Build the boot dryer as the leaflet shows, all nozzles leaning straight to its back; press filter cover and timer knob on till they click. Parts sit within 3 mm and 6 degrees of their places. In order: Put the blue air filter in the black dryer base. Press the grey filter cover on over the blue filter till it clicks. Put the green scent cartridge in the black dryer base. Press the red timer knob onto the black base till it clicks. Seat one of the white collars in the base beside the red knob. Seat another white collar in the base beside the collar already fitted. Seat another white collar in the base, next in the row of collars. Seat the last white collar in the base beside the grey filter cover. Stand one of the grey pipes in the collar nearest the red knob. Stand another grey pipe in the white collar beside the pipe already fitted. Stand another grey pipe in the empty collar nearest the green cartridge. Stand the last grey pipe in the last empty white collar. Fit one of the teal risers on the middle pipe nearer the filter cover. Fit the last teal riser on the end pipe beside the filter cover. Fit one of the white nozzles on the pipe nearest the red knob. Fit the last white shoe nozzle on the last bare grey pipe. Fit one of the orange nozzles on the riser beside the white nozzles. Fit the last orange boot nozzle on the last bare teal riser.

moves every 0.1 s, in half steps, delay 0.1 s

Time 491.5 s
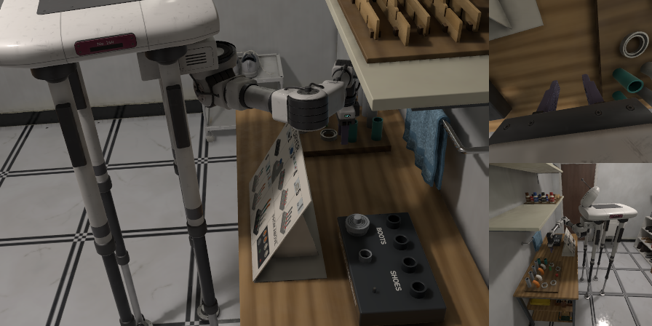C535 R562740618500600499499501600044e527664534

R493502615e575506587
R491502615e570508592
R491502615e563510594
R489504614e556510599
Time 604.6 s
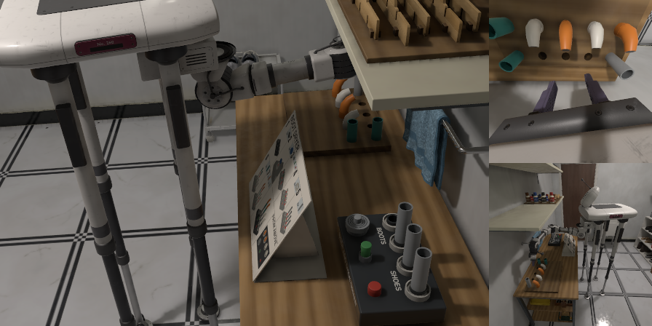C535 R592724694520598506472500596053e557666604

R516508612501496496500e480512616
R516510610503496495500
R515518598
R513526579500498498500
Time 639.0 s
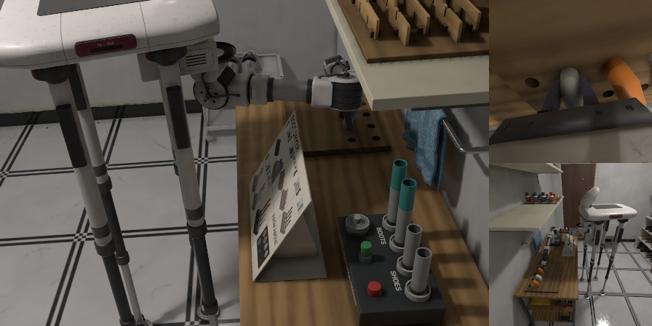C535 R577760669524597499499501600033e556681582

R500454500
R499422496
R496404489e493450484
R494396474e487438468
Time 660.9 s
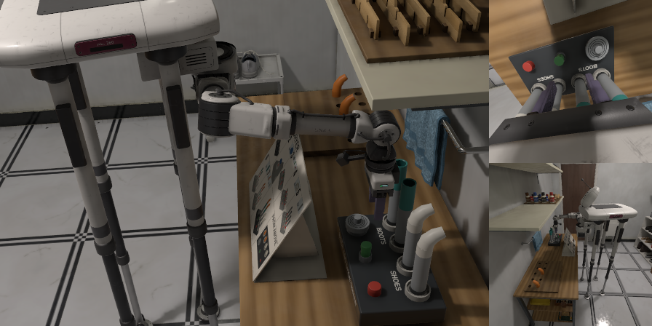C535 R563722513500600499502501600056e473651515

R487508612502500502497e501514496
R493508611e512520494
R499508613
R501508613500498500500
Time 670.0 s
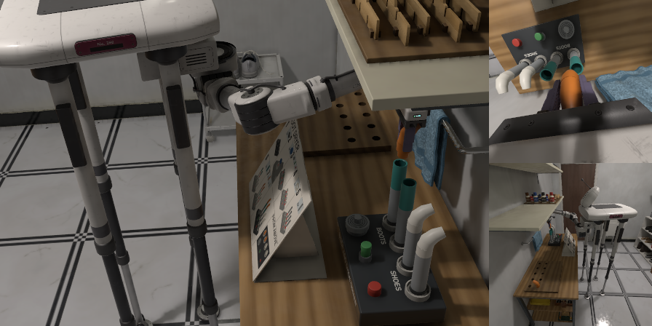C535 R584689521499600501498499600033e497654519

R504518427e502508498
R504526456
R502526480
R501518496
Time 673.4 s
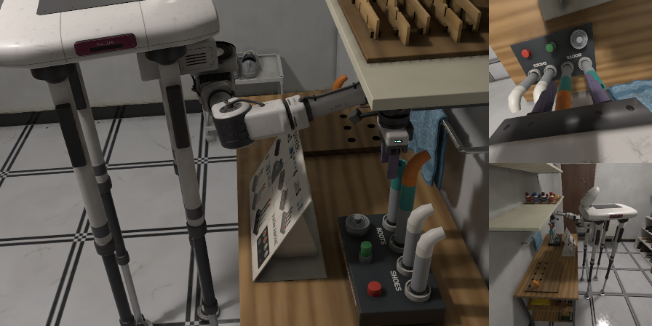C535 R572699519500600499500501600056e484659514

R486518608e502500500
R495520612e520498504
R501520613502500500497e532502505
R504520612e541498509
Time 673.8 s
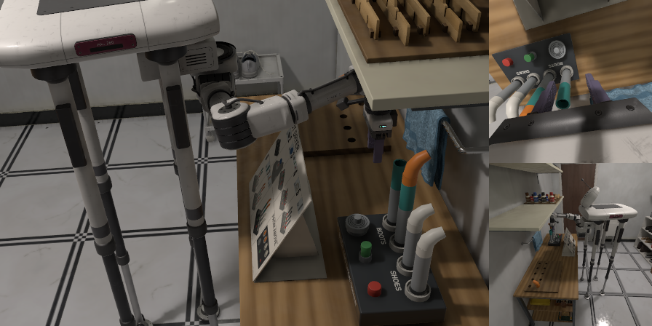C535 R569703541500600499500501600056e484660514

R506518612e548496513
R508520610e556498517
R508518610e561498520
R508520610e565500523
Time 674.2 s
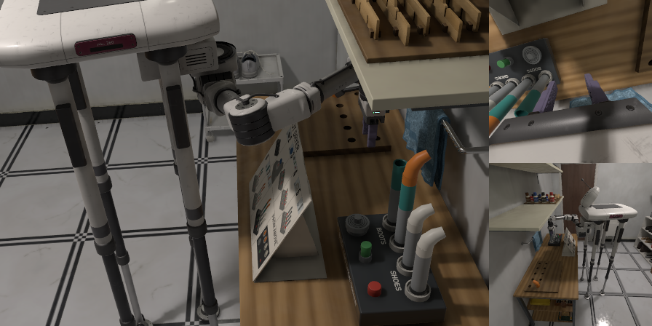C535 R571708568500600499500501600053e497659518

R508520608502498500500e568498528
R508520608e572496535
R508518610e573496539
R506518610e576498546
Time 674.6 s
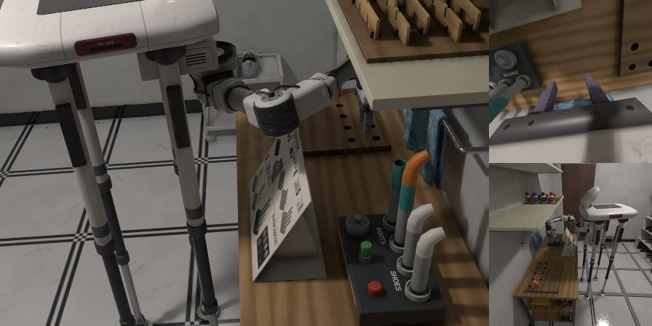C535 R573712591499600500499500600053e512658525

R506518610e575498550
R506518608e574496556
R506520608
R506520610
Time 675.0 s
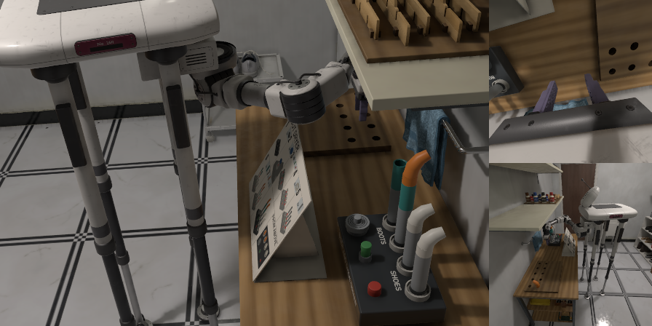C535 R574715611499600500499500600053e524657533

R506518610
R506518610e566500580
R504518610e561498585
R502518609
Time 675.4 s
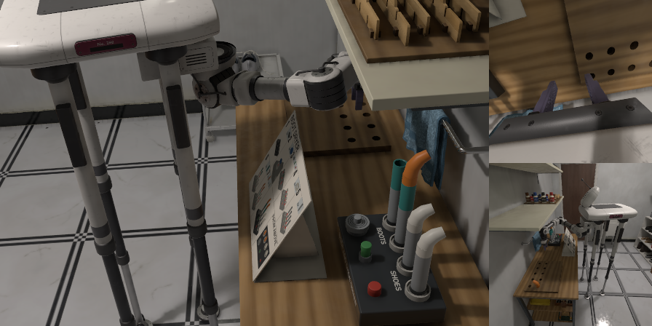C535 R575719634499600500499500600053e539658548

R502520609
R502520609e548512597
R502518611e541508599
R502518611500498498500e534508602
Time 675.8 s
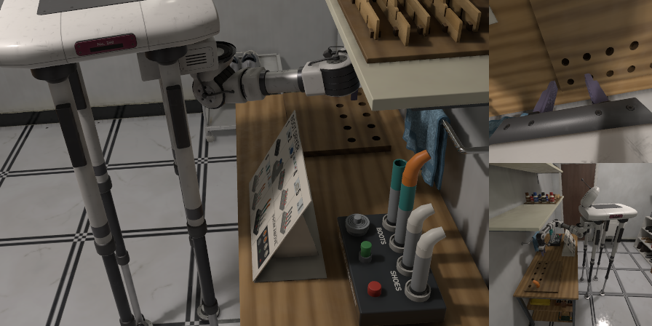C535 R576723657499600500499500600053e550660568

R502520609e528512603
R500520609e522516603
R500518609e516516604
R498518610e509516607
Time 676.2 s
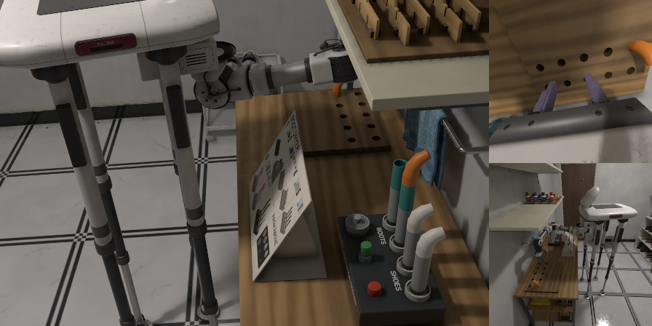C535 R576727680500600499499501600053e556662589

R500520611e503520607
R500520611e495520612
R498520608e488518610
R496522608
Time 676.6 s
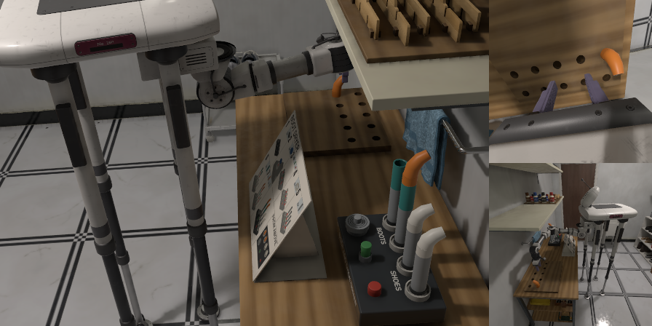C535 R576731703500600499499501600053e557666613

R497524606
R497530594
R499536578500500498500
R499536549
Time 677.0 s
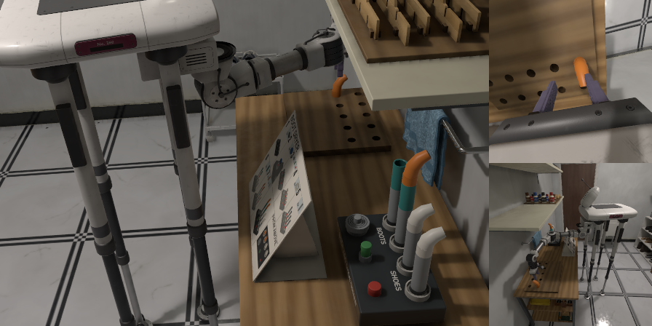C535 R575737724500600499499501600053e551672635

R501530523e488512526
R503518505
hold
hold
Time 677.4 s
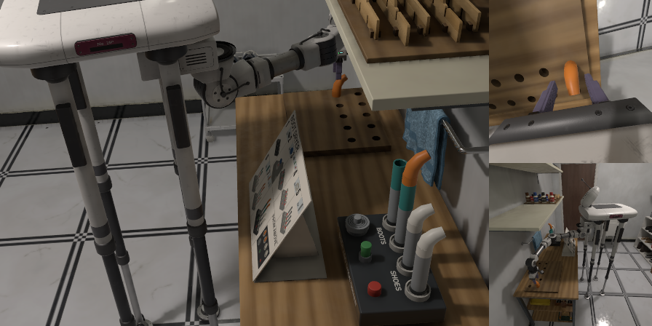C535 R574742729500600500499500600053e548676643

R502500500
hold
hold
R500514500
R500530500
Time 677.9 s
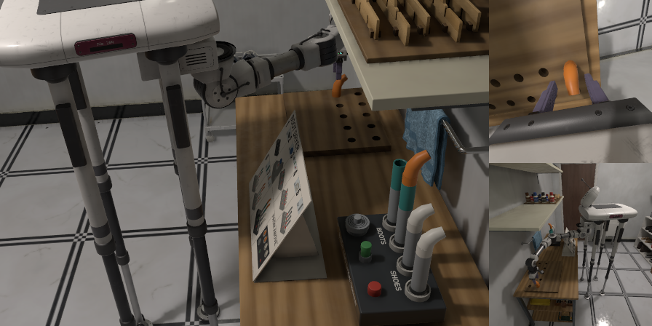C535 R575743729500600500499500600053e548676643

R500550500
R502560500
R500562500
R500556500e495526503
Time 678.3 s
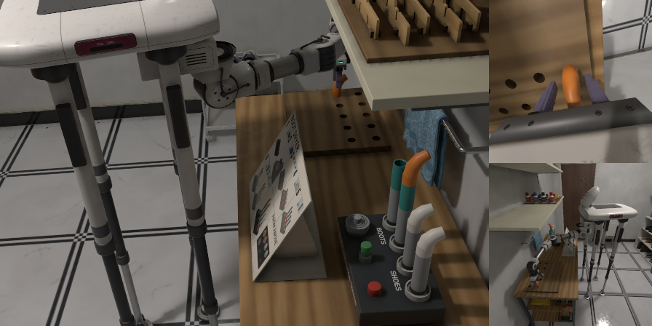C535 R575753729500600500499500600053e548681644

R500542500e496514507
R500526500500500500470e497510503
R500512500
R500506500
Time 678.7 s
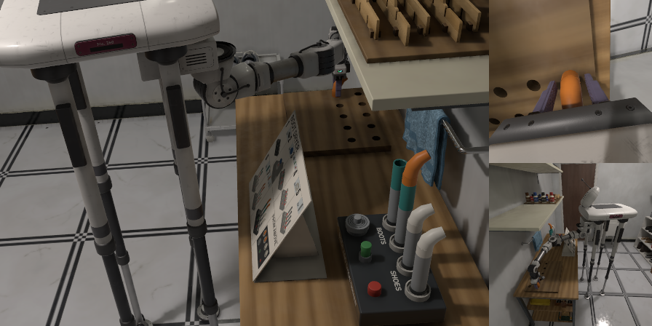C535 R575761729500600500499500600053e547685645

hold
hold
hold
hold
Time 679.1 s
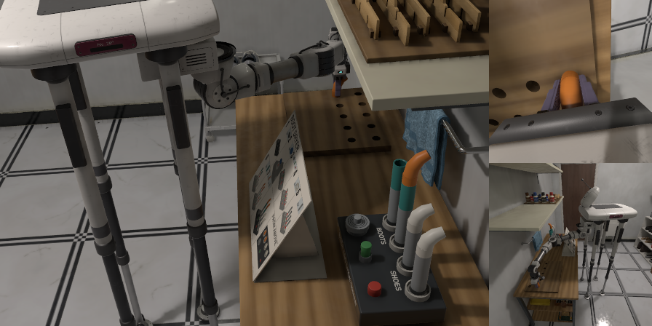C535 R575761729500600500499500600033e547686645

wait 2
R500478500
R500456498
R500438492
R500434480
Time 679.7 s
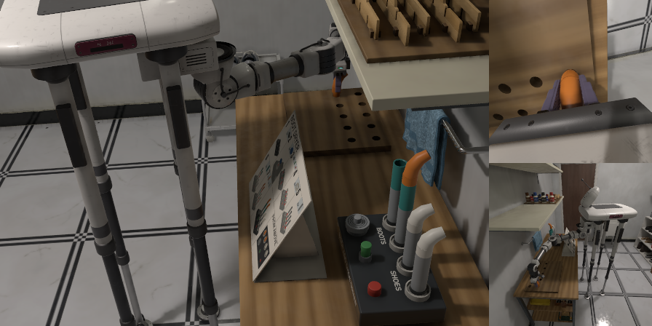C535 R575755729501600500498500600033e547684644

R503434451
R505440423e535454418
R505448405e535452401
R505458397e528460394
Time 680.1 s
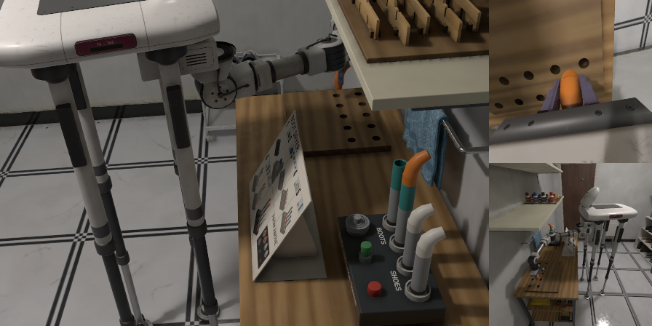C535 R576742717501600500498500600033e553676632

R504466392e521470388
R504468392e514474392
R506468393e507476397
R506470391e499476395
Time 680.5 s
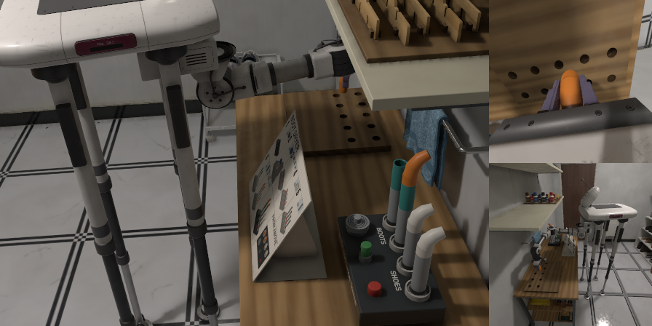C535 R577734692501600500499500600033e558667604

R506468391e493476396
R506468391e486478396
R504468392e480478399
R504470392e473482400
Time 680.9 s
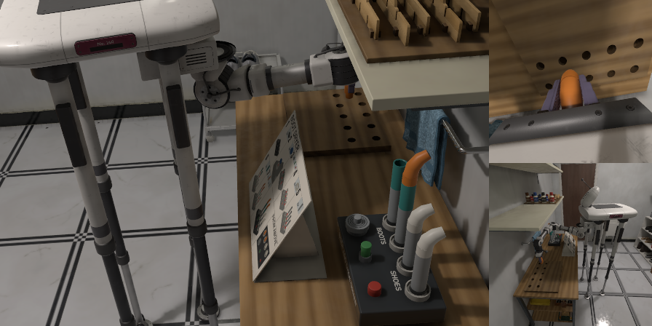C535 R578728672501600500498500600033e556663588

R506470393e468482405
R508468393e463482408
R506468393e458480413
R506468393e452486411
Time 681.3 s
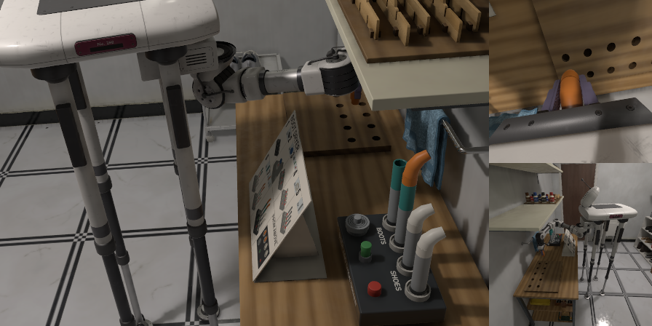C535 R579722650501600500498500600033e549659567

R506470393e449488417
R506468393e446490422
R506468393e442490428
R506470393e440492431
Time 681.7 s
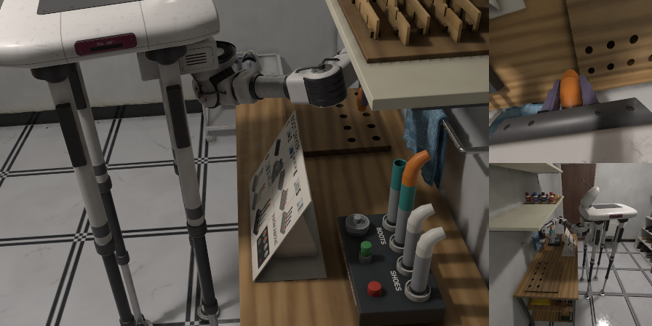C535 R580715627500600500498500600033e539657549

R505470395e438490437
R506470393e439494443
R506468393e438496447
R506468393e441498454
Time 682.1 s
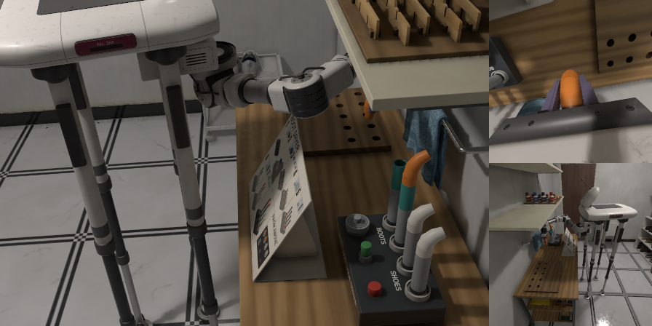C535 R581708602500600500498500600033e522655533

R505468395e442496458
R506470393e446498465
R506470393e449498470
R506470393e452496475
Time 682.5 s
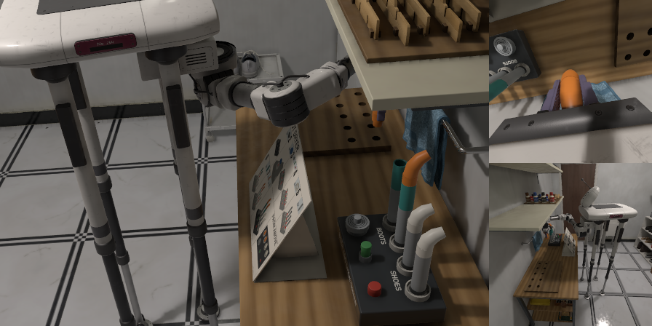C535 R582702582500600500498500600033e513655527

R506468393e456496478
R506468393e461494483
R506470393e466496486
R506470393e472496490
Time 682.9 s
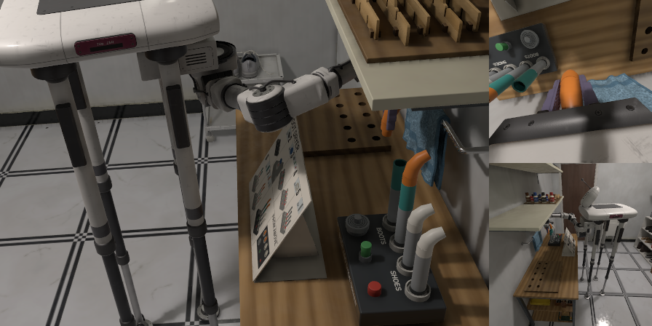C535 R583695560500600500498500600033e504654522

R505474395e477498491
R506478399e481498494
R505492413e487500495
R503504433
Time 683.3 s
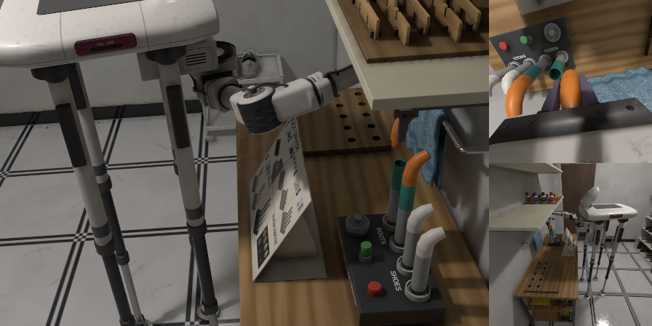C535 R584690538500600500498500600033e499654520

R502516462
R502522484
R501518496
hold
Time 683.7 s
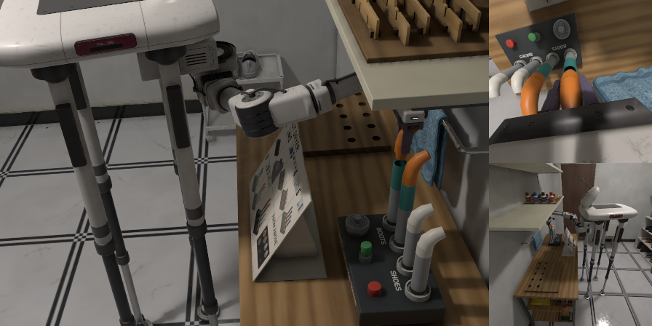C535 R584694531500600500498500600033e497656518

hold
hold
R500502500500502500500
R500506500500504500500
R500514500
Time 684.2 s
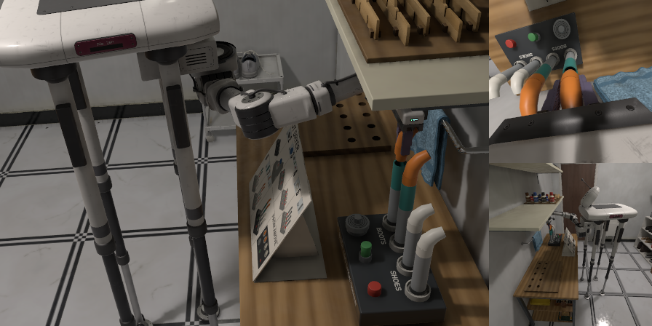C535 R584694531500600500499500600033e497656518

R500520500
R500524500
R500524500
R500524500
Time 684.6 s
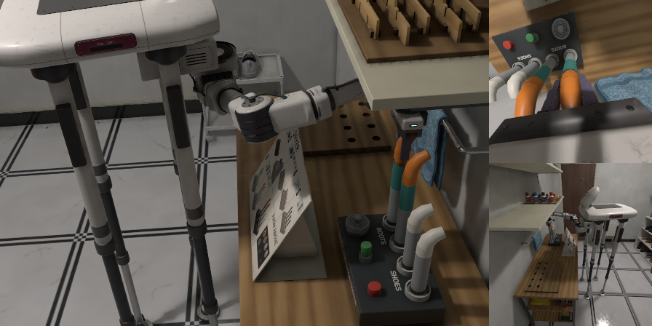C535 R584699531500600500500500600033e497659517

R498522500e497506497
R498514500e496498499
Re498498500
hold
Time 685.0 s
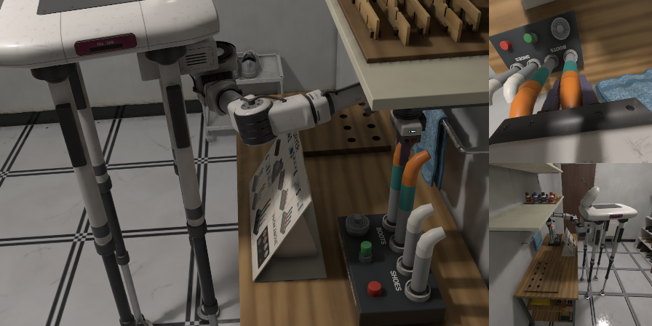C535 R584702531500600500500500600033e496660517

R502504500
R500504500500500500523
R500500500
R500498500
hold
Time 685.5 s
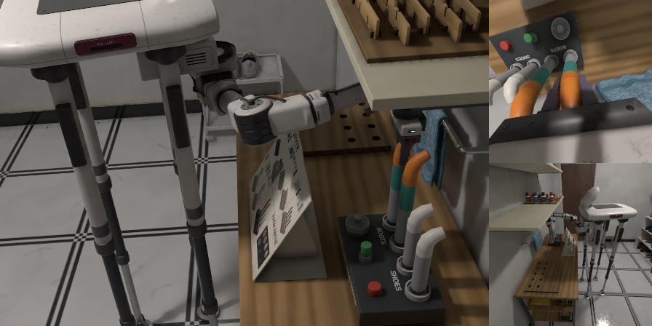C535 R584702531500600500500500600037e496660517

hold
hold
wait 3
R487486501
R472472506
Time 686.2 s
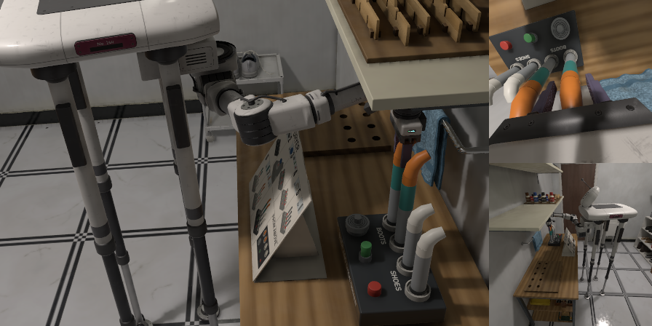C535 R584701531500600500500500600056e495659517

R449466517
R435472533500500500540e449482491
R442480557500500500540e460482495
R462486578500500500540e485484501
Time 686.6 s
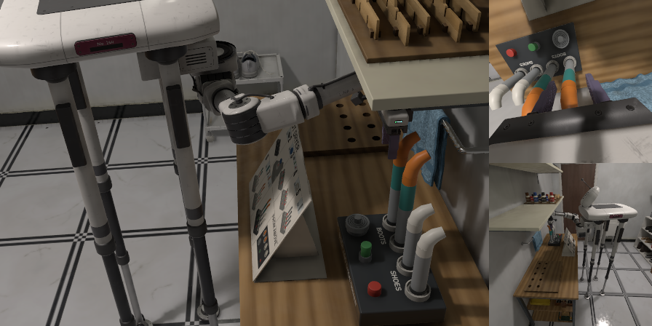C535 R575696534500600499500501600056e488657516

R491490596502500502540e521486509
R515490606502500502540e549482517
R534492606500500500540e570482526
R545496602500500500526e577482532
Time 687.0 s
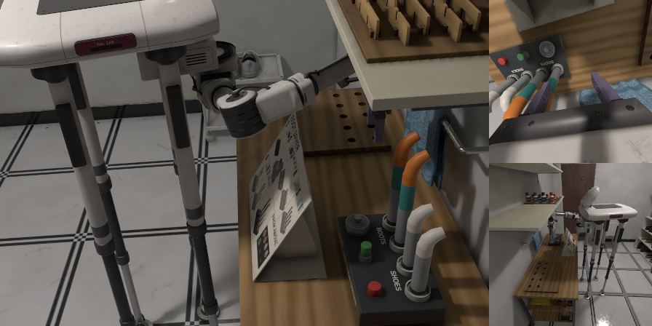C535 R572693553500600499500501600084e491653517

R549502591e576488534
R546510576e567496531
R534518551e546502523
R520522529
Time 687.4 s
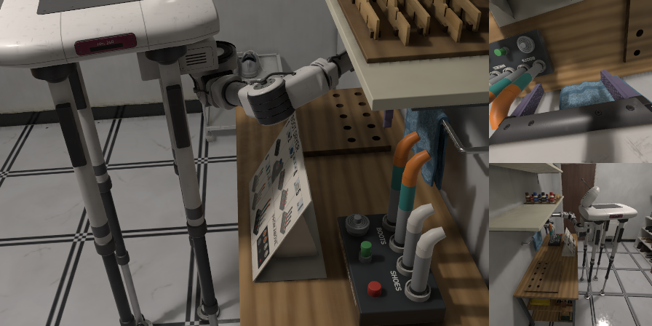C535 R581693572500600499501501600110e506651524

R508514512
hold
R500500500
hold
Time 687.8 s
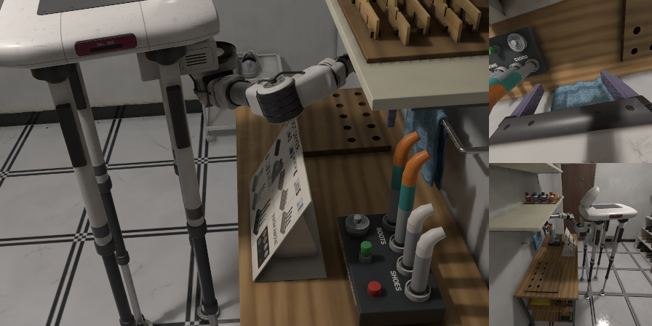C535 R584696576500600499501501600110e510652526

hold
hold
hold
hold
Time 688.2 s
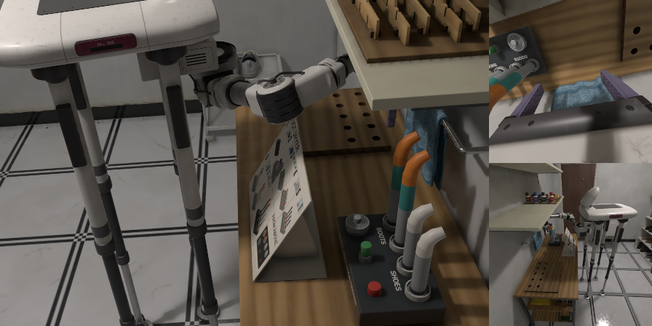C535 R584696576500600499500501600110e510652526

hold
hold
hold
hold
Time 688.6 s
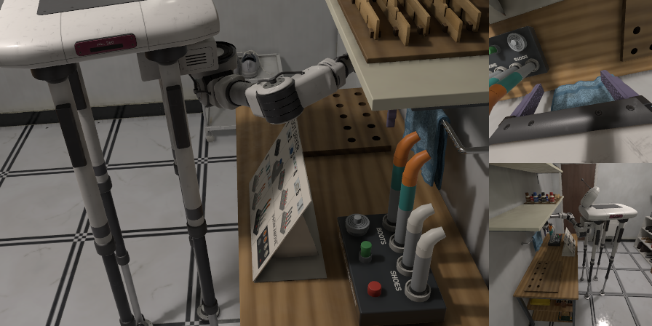C535 R584696576500600499500501600110e510652526

done
